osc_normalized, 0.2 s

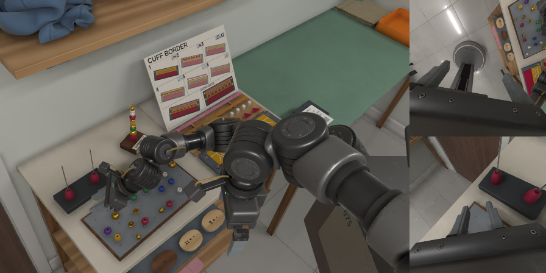R 696 -335 79, 71 -1 -71, -1 -100 0, 34. L 384 -55 446, 0 0 -100, 0 -100 0, 110. Base. Camera 536 291 1060, -15 -67 -73, -99 9 12

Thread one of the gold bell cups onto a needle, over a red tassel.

[-0.206, 0.018, -0.030, -0.010, -0.005, 0.135, 0.38, 0.000, 0.000, 0.000, 0.000, 0.000, 0.000, -1.00, 0.000, 0.000, 0.000]
